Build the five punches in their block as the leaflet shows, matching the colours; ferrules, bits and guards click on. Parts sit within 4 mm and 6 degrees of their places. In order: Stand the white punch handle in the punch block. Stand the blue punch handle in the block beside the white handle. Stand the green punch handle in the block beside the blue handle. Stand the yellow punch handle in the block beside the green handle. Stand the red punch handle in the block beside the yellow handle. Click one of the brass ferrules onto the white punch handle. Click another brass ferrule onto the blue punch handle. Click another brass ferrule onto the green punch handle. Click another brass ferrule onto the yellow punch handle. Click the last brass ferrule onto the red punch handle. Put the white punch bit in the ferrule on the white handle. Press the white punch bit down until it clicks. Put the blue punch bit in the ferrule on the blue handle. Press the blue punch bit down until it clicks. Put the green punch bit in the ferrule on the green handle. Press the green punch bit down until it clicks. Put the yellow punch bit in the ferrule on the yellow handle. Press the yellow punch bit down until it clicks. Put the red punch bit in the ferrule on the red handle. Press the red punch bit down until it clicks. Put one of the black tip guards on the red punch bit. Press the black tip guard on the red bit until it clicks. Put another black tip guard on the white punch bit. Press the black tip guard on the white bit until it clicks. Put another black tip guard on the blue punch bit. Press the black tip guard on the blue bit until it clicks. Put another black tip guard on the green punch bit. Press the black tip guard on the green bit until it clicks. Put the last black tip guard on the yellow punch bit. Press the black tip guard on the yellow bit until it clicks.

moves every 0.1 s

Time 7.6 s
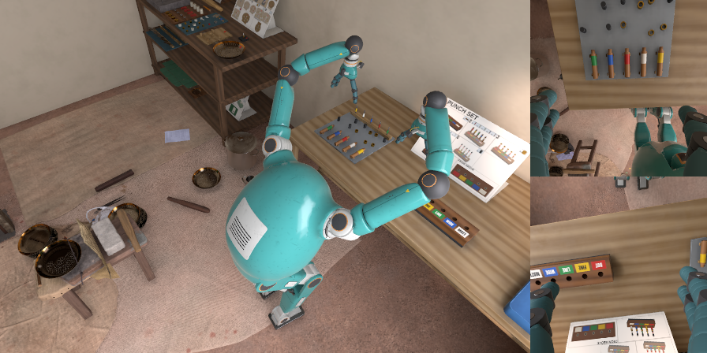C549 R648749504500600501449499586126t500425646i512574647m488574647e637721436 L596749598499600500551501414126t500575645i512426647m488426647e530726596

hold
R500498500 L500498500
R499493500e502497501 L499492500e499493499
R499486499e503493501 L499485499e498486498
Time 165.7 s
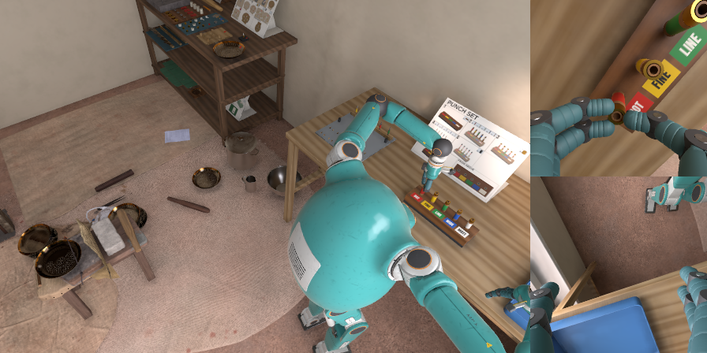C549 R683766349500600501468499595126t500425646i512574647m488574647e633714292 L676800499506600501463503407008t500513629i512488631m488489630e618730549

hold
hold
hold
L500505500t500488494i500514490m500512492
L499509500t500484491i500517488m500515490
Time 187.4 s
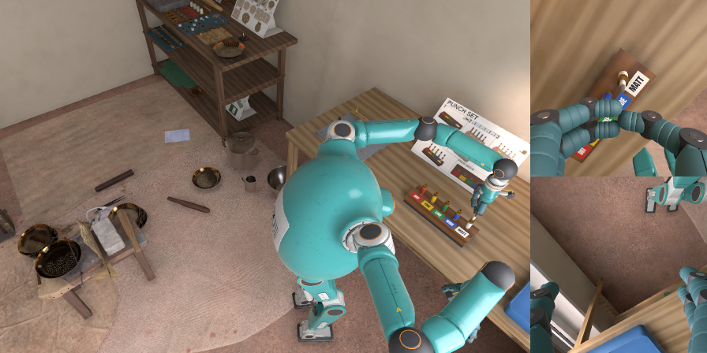C549 R646766352501600501493499600126t500425646i512574647m488574647e584714310 L705782458502600505464505407000t500510628i512493629m488493629e656728513

L485503544m500491501
L483505549
L482505549
L482505549
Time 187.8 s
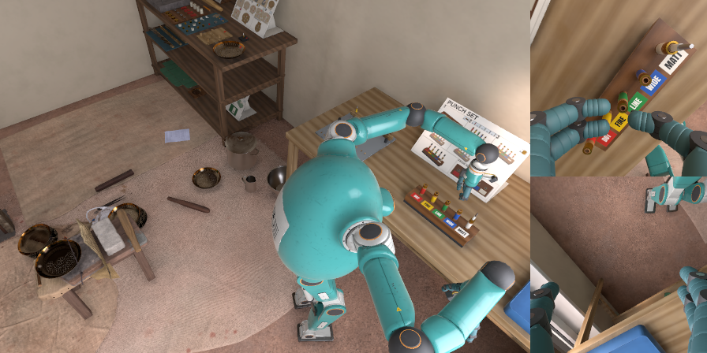C549 R646766352501600501493499600126t500425646i512574647m488574647e584714310 L698784479503600504464505407017t500518629i512484631m488484630e650729536

L482505550500499501500
L482505550
L481505550
L482505549
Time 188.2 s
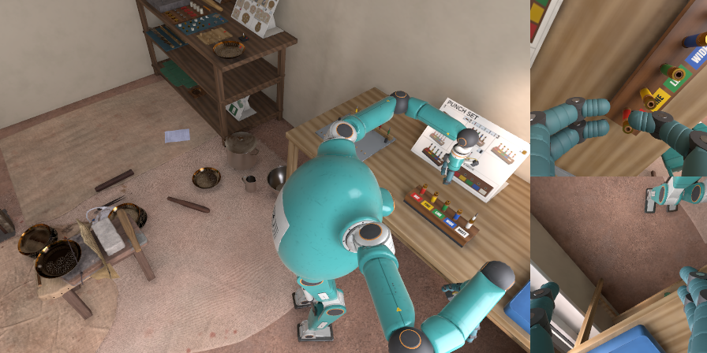C549 R646766352501600501493499600126t500425646i512574647m488574647e584714310 L691786498502600504465505407017t500518629i512484631m488484630e639730555

L482505549
L482505550
L482505550
L482505549501500500500
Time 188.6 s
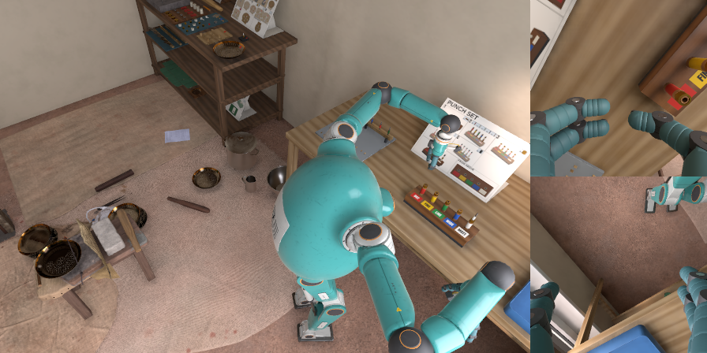C549 R646766352501600501493499600126t500425646i512574647m488574647e584714310 L682788523502600504465504407017t500518629i512484631m488484630e624729570

L482505549
L482505550
L482505551
L482505550
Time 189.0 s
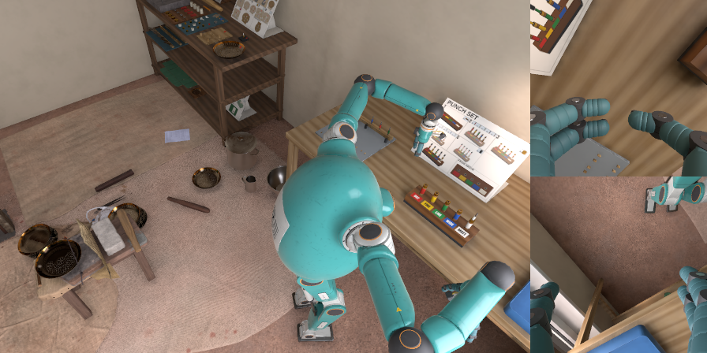C549 R646766352501600501493499600126t500425646i512574647m488574647e584714310 L674790545502600504465505407017t500518629i512484631m488484630e608726580

L482505549500499500500
L482505549
L481505550
L481505550
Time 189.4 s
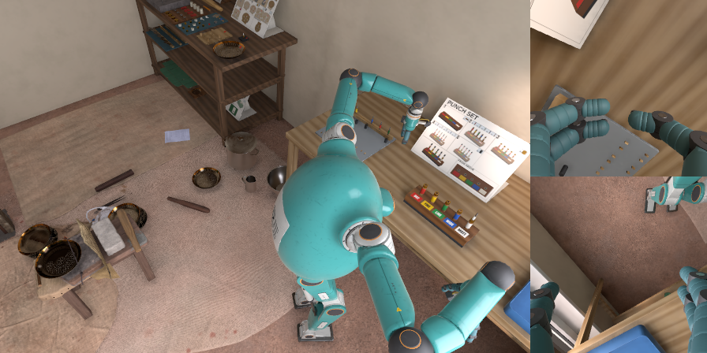C549 R646766352501600501493499600126t500425646i512574647m488574647e584714310 L667793567502600504465505406017t500518629i512484631m488484630e594722584

L482505550
L482505550
L482504550
L482504549
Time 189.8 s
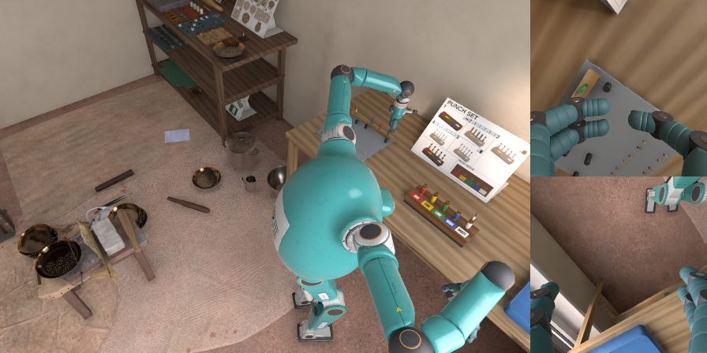C549 R646766352501600501493499600126t500425646i512574647m488574647e584714310 L659795589502600504465504406017t500518629i512484631m488484630e585719585

L482505549
L481505549501499501500
L481505550
L482506550
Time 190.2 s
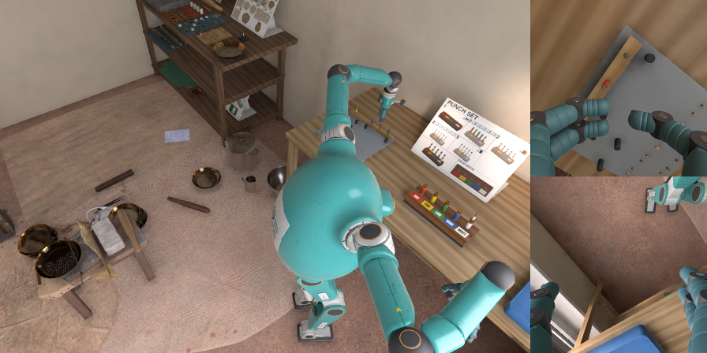C549 R646766352501600501493499600126t500425646i512574647m488574647e584714310 L651797612501600504466504406017t500518629i512484631m488484630e582719585

L485511542
L490518529
L495519515e507507501
L498514506e504501499
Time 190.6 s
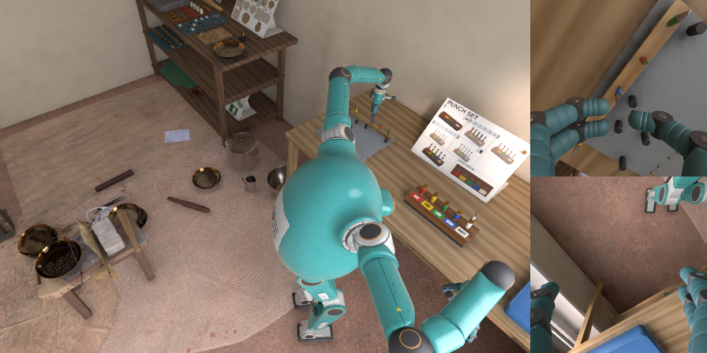C549 R646766352501600501493499600126t500425646i512574647m488574647e584714310 L646804625501600504466504406017t500518629i512484631m488484630e584722586

L500508501e501502500
Le499502500
hold
L501499500
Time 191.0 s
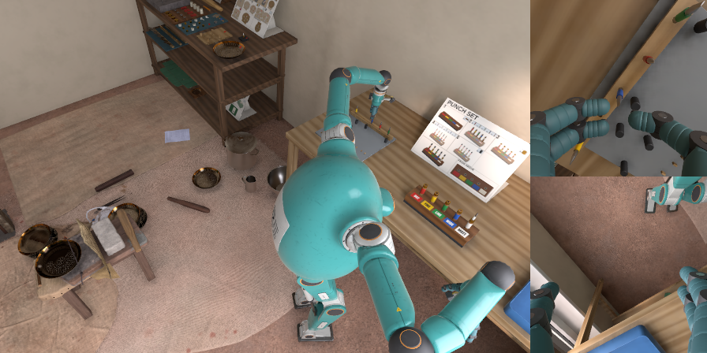C549 R646766352501600501493499600126t500425646i512574647m488574647e584714310 L646806626501600505466505406017t500518629i512484631m488484630e585723586

hold
L500503500
L500506500
L500511500
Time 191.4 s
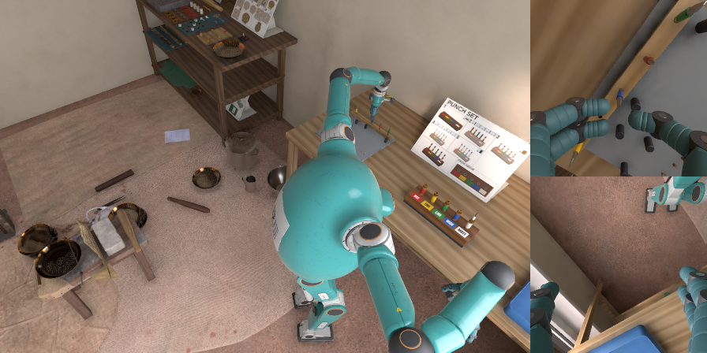C549 R646766352501600501493499600126t500425646i512574647m488574647e584714310 L646807625501600505466505406017t500518629i512484631m488484630e585724586

L500516500500501500500
L500518500
L499516500
L500512501
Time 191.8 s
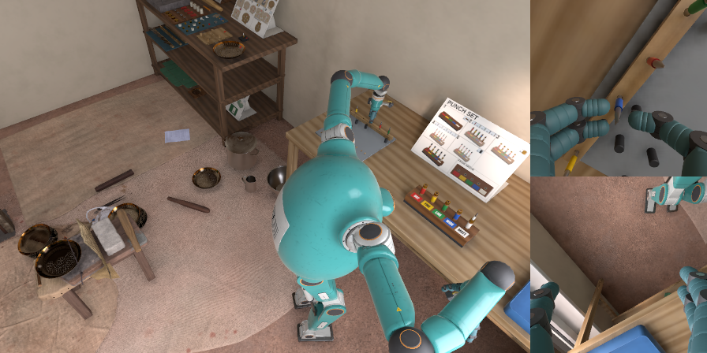C549 R646766352500600501493499600126t500425646i512574647m488574647e584714310 L646814626501600504466505406017t500518629i512484631m488484630e587727586

L500508500
L500504500
L500501500
hold
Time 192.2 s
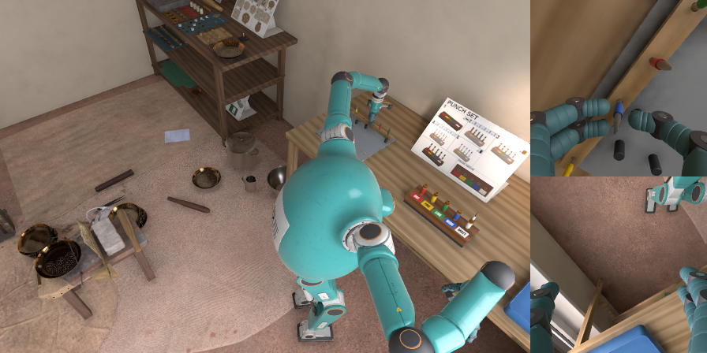C549 R646766352501600501493499600126t500425646i512574647m488574647e584714310 L646816625501600504465505406017t500518629i512484631m488484630e587728586

L500500500t500495500i500504500m500504500
Lt500494500i500505500m500505500
Li500505500m500505500
Lt500496500i500505500m500505500
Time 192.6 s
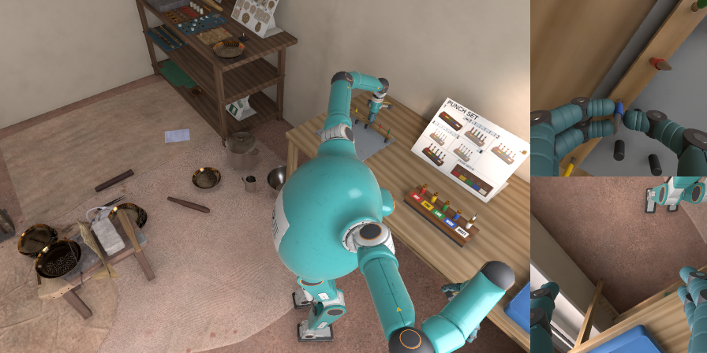C549 R646766352501600501493499600126t500425646i512574647m488574647e584714310 L646816626501600504465505406007t500512629i512488631m488488631e587728586

Li500505500m500505500
Lt500497500i500505500m500505500
Lt500501500i500500499m500505500
Lt500499498i500502498m500501499
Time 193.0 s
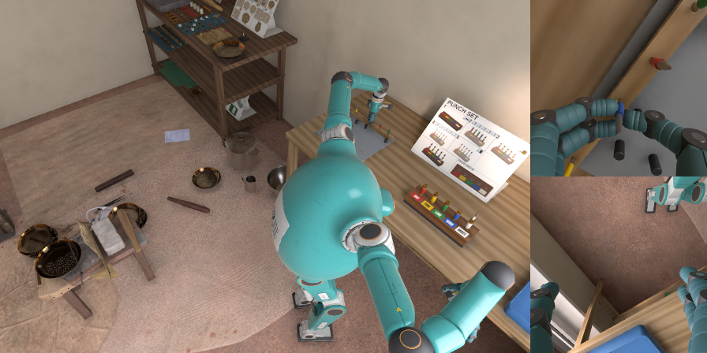C549 R646766352501600501493499600126t500425646i512574647m488574647e584714310 L646816626501600505465505406002t500511630i512491631m488494631e587728586

Lt500496497i500504497m500502498
Lt500493496i500506497m500503497
Lt500493496i500507497
L500496500t500492496i500508496m500503498
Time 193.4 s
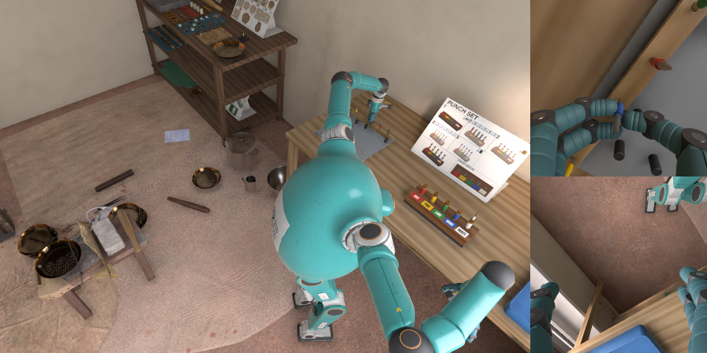C549 R646766352501600501493499600126t500425646i512574647m488574647e584714310 L646816626501600504465505406000t500510629i512491631m488497628e587728586

L500492500i500509496m500503499
L500486500
L500482499t500492495i500510495
L500479500i500511495
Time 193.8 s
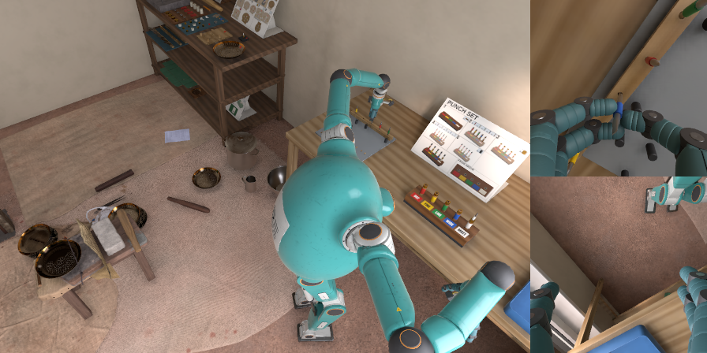C549 R646766352501600501493499600126t500425646i512574647m488574647e584714310 L646810625501600505465505406000t500509629i512490631m488499627e586725586

L500479500
L500487500
L499496500
hold
hold
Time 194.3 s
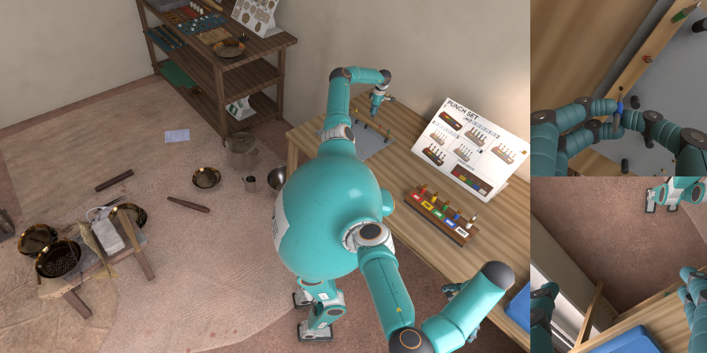C549 R646766352500600501493499600126t500425646i512574647m488574647e584714310 L646805626501600505465505406000t500510630i512490632m488499627e584723586

L501490497
L503480492
L507476479
L512477467
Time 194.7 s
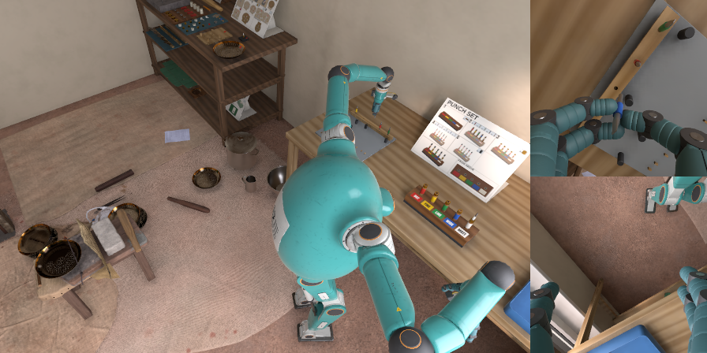C549 R646766352501600501493499600126t500425646i512574647m488574647e584714310 L647799623502600505466505406000t500510630i512490632m488499627e582719586

L515483458
L517488453
L517491450
L517491450
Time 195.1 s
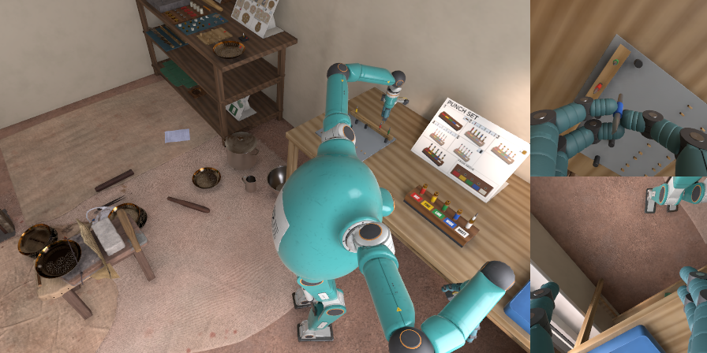C549 R646766352500600501493499600126t500425646i512574647m488574647e584714310 L654792604501600505465505406000t500510630i512490632m488499627e581717585

L518491450
L518492450500500499500
L518492450e516502498
L517491450
